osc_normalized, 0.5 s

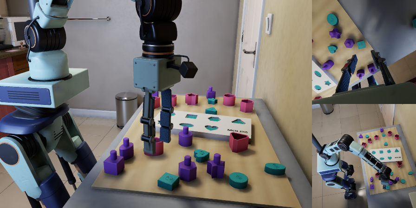R 487 -327 984, -1 -1 -100, -36 -93 1, 53. Base. Camera 592 -857 1251, -19 93 -33, 98 20 -1

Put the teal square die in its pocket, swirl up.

[0.062, -0.005, -0.115, 0.000, 0.000, 0.000, 0.22, 0.000, 0.000, 0.000]
